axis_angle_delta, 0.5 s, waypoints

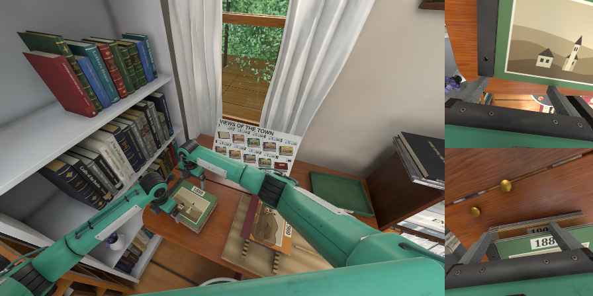R 609 105 70, -8 3 -100, -58 -82 2, 110. L 463 210 70, -3 -1 -100, -58 -82 2, 110. Base. Head -6 45. Camera 137 21 775, 70 -9 -71, -10 -99 2

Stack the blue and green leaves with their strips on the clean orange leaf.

right position: -2.7 -1.5 0.8; rotation: 0.04 0.93 0.37 2.7; gripper: 11.0
left position: -0.9 -2.8 1.4; rotation: -0.96 -0.19 0.21 2.5
head: -0.1 0.2
